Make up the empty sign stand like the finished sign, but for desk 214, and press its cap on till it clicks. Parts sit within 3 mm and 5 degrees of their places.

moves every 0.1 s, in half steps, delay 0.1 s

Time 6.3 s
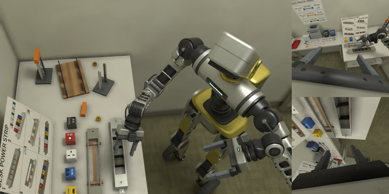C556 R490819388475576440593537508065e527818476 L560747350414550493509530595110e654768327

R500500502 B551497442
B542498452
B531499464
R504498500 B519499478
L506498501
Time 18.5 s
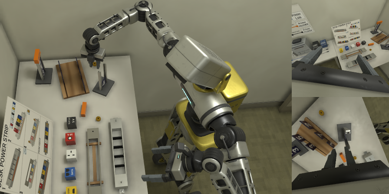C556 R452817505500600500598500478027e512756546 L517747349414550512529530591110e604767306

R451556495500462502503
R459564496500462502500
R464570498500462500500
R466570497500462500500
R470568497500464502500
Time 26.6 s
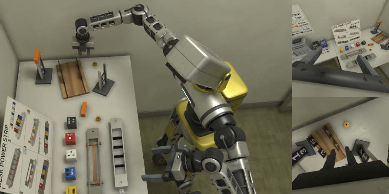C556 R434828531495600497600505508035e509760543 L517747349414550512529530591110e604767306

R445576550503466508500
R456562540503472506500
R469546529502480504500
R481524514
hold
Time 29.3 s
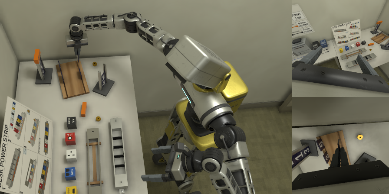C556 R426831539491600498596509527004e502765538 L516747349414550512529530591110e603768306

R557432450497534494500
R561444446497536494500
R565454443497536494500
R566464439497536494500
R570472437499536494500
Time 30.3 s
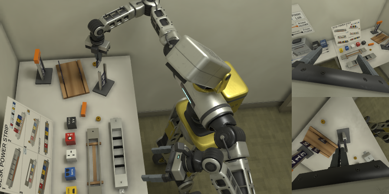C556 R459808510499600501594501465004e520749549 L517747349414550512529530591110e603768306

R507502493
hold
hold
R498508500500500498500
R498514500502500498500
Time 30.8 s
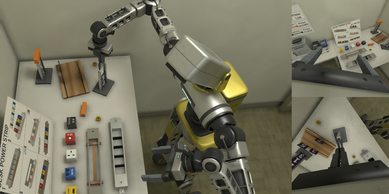C556 R462808508500600500592500461004e521749550 L516747349414550512529530591110e603768306

R498518500
R498520498
R500532498
R500546500
R500554500
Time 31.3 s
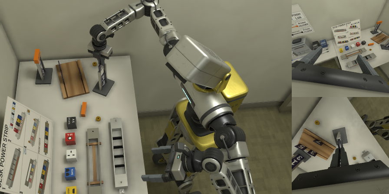C556 R462813507501600501592500461004e519750549 L517747349414550512529530591110e603768306

R500554500
R500540500
R500524498
R500510498
hold
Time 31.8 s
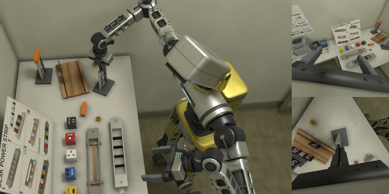C556 R462825508501600501592500461004e518752548 L516747349414550512529530591110e603768306

hold
R500500500500500500520
hold
R500500500
hold
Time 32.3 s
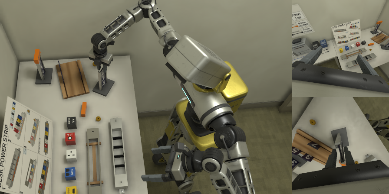C556 R462826507501600501592500461024e518752548 L516747349414550512529530591110e603768306

hold
hold
hold
R498474498500498500500
R495448494500496502507
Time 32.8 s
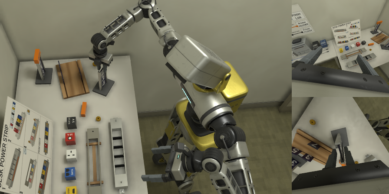C556 R462825507501600501592500461024e518752548 L516747349414550512529530591110e603768306

R488444477499484506500
R480458458499472508507
R473478446499468510500
R473494446499466510506
R473502446501466510500
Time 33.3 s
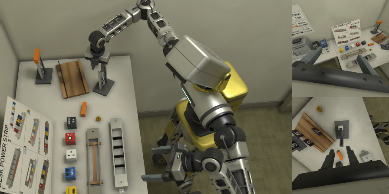C556 R457814498494600499598506481044e515754547 L516747349414550512529530591110e603768306

R473506446501466512507
R473510446501466512500e466520477
R473510446503466512506e465518475
R473508446503466512500e465518473
R475510446503466512507
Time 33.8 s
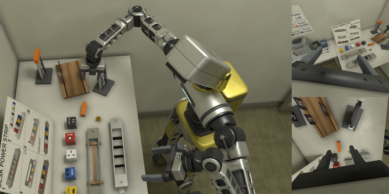C556 R450816483484599498598516514057e505760541 L516747349414550511529530591110e603768306

R473512448505466514500
R473512448505466514507
R473512448505466512500
R473512448507468511506
R473514448507468513500
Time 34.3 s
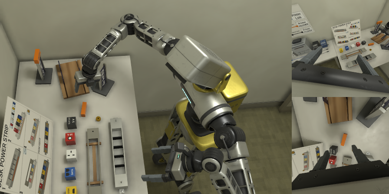C556 R442819469474596496586525545077e497766533 L516747349414550511529530591110e603768306

R475516448507468513507
R475516448507468513500
R473514448509468513506
R475514448509468513500
R475516448509468513507
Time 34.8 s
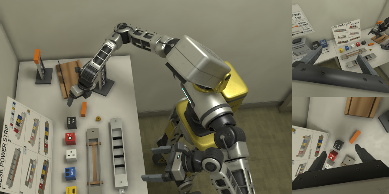C556 R435824455464593494565529570090e490771523 L516747349414550511529530591110e603768306

R475516448511468513500
R475514450511470513503
R480512460509476511500
R487508473507484507500
R493504487503492506500
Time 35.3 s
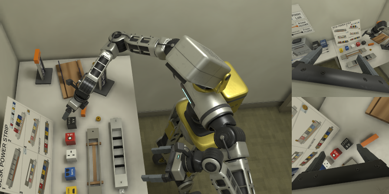C556 R429827442456589492541528587100e485775512 L516747349414550511529530591110e603768306

hold
R500502502500500500500
R500500502
B499500499
B491500492
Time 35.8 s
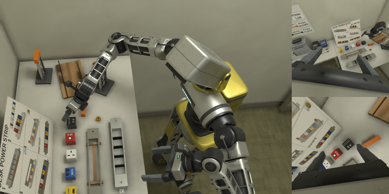C556 R428828441455589492538527588100e484776511 L516747349414550512529530591110e603768306

B476500479
B461501466
L507496505 B451502457
R504498504 B448502454
B451502457
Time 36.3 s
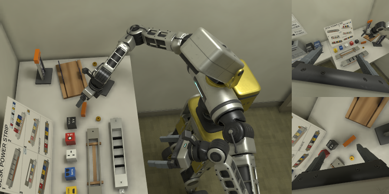C556 R447828465454589497548528583100e505776525 L524747363416550521539530587110e605768310

B462502466
R498500496 B477501479
hold
R493504495
L496502498
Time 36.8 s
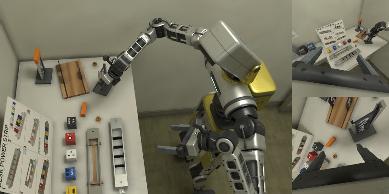C556 R463827481454589501555528579100e532776539 L532747373418550528547530583110e608768314

hold
R502498502
hold
hold
hold
R493510495504492504500
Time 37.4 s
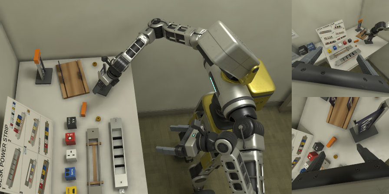C556 R463828481454589501555528579100e531776538 L531747373418550528547530583110e608768314

R485522487509484505500
R476534480513478507500
R471538475515474509500
R469540475517470510500
R469540475517470512500
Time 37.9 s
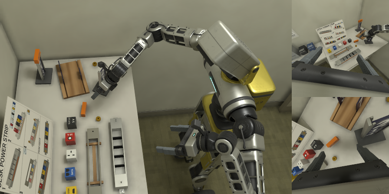C556 R458834477450586501541522589100e529779534 L531747373418550528547530583110e608768314

R469540475519472512500
R469540475519472510500
R472540477519472510500
R474540478519474510500
R478530480515480509500
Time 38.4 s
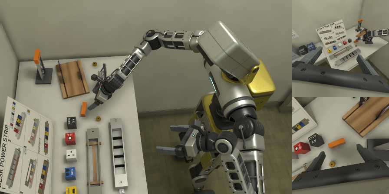C556 R450845470441581501513508599100e526783524 L531747373418550528547530583110e608768314

R483520486511486507500
R491510493506492503500
hold
hold
hold
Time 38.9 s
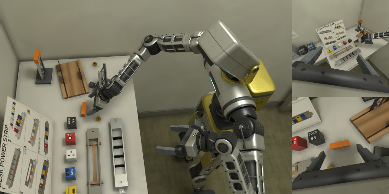C556 R446850467437578501501500600100e525785519 L531747373418550528547530583110e608768314

R488512501
R476526500
R472534499e493506467
R472532499
R474528499
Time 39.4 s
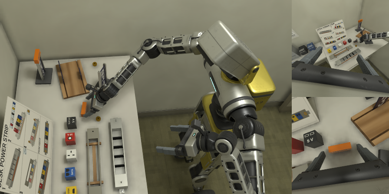C556 R441856467437578501501500600100e524786514 L531747373418550528547530583110e608768314

R480526498
R488514499
hold
hold
R500500500498500500460
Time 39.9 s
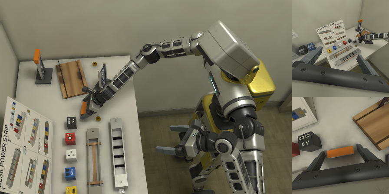C556 R437860467437578501501500600100e523788508 L531747373418550528547530583110e608768314

R500500500500500500460
R500500500500500500460
R500500500500500500460
R500500500500500500490
R500500500500500500490
R500500500500500500490
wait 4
R500476500
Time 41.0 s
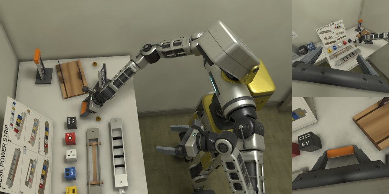C556 R437860467437578501501500600075e523788508 L531747373418550528547530583110e608768314

R500448502
R505422512500504500500
R514410519500508498500e495458551
R519404528500510498500e497454555
R524408536500512498500e503458554
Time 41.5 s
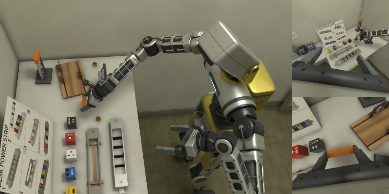C556 R439845469437578502504500600075e522782517 L531747373418550528547530583110e608768314

R528410539500516500500e507458552
R532412545500516500500e509462547
R535418551500518498500
R540426558500518498500
R547442568502520500500
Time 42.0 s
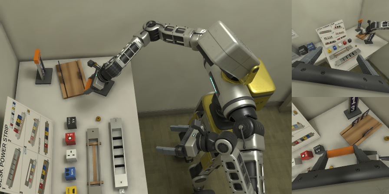C556 R447821480438578510517501598075e525771531 L531747373418550528547530583110e608768314

R554458575502520500500
R558480581500520500500
R556496579500518500500
R546508564500514500500
R532510545500510500500
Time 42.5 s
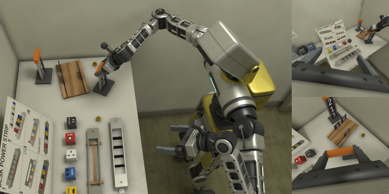C556 R461811500441578521534500594075e536767547 L531747373418550528547530583110e608768314

R516508523
hold
R500502500
hold
hold
hold
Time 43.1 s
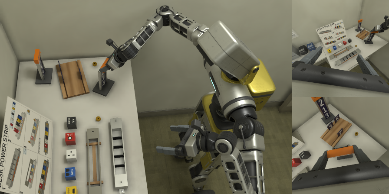C556 R465813506442578524538500592075e540766551 L531747373418550528547530583110e608768314

R486504505e493494495
R475510510502502500500
R475514508
R482516506
R492514505
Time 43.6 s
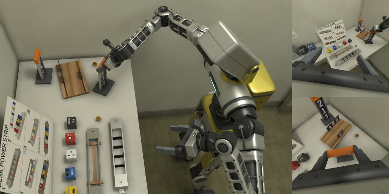C556 R461815507442578525539499592075e538766550 L531747373418550528547530583110e608768314

R498514502
R500514500
R500512498
R500508500
hold
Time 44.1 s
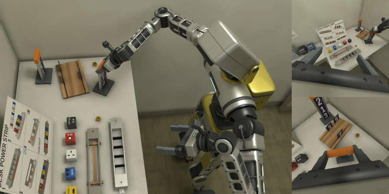C556 R460819508442578525539499592075e538767549 L531747373418550528547530583110e608768314

hold
hold
R500504500
R500510500
R500514500
R500518500
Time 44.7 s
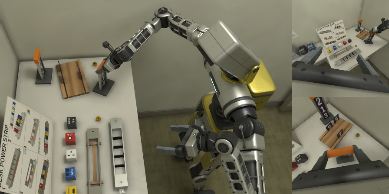C556 R460819508441577525539500592075e538768549 L531747373418550528547530583110e608768314

hold
hold
R500512502
R500506500
R500502500
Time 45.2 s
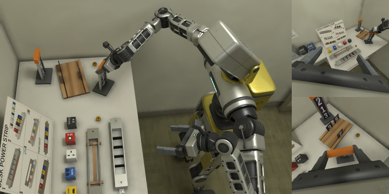C556 R460819508441577525539500592075e538768549 L531747373418550528547530583110e608768314

R500498500
hold
R500496500
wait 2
R502496500500500500525
hold
R502500500
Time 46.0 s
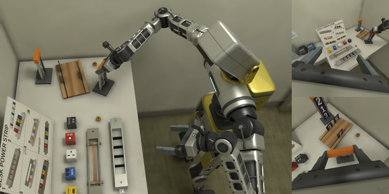C556 R460819508441577524539501592090e538768549 L531747373418550528547530583110e608768314

hold
R508490497
R523470490
R538446478
R545428464
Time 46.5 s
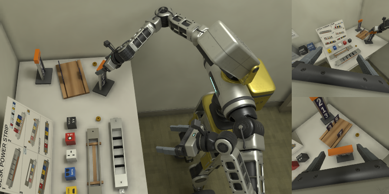C556 R463816507441577524539500592100e539767550 L531747373418550528547530583110e608768314

R544420452
R541420442e472474479
R533430449
R524446459
R516468474
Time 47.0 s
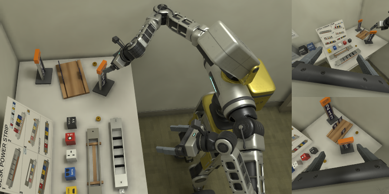C556 R474796494441577524539500592100e534761547 L531747373418550528547530583110e608768314

R507486489
R502498498
hold
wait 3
R498500498
hold
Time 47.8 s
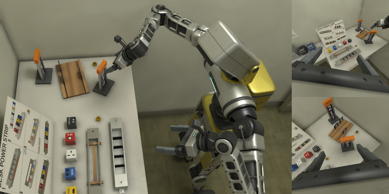C556 R476791491442577524539500592100e532760545 L531747373418550528547530583110e608768314

hold
hold
hold
hold
hold
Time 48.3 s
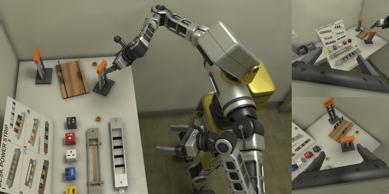C556 R475791491442577524539500592100e532760544 L531747373418550528547530583110e608768314

hold
hold
hold
hold
hold
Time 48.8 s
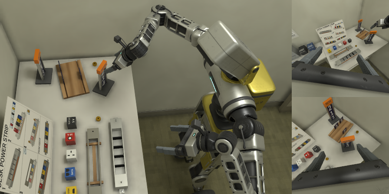C556 R475791491442577524539500592100e532760544 L531747373418550528547530583110e608768314

done
